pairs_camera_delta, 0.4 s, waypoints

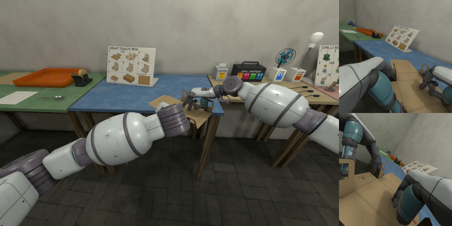R 118 -27 757, -32 65 69, -83 -55 13, 0, tips 30 54 100, 26 60 154, 8 54 93. L 29 14 646, 44 26 86, 77 38 -51, 115, tips 21 10 153, 29 -123 155, 5 -127 155. Base. Head -2 36. Camera 1238, 0 -81 -59

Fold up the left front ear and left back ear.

R: position x=+0 y=+4 z=+3 rotation rx=-0.2 ry=+0.1 rz=-0.2 thumb thumb_x=+0 thumb_y=+1 thumb_z=-1 index index_x=-1 index_y=+4 index_z=+1 middle middle_x=+0 middle_y=+0 middle_z=+1 | L: position x=+38 y=-30 z=+36 rotation rx=-1.6 ry=-3.0 rz=+4.2 grip=+1 thumb thumb_x=+0 thumb_y=+0 thumb_z=+0 index index_x=+0 index_y=-3 index_z=-1 middle middle_x=-1 middle_y=+0 middle_z=+0 | base forward=+0 left=+0 turn_left=+0.0
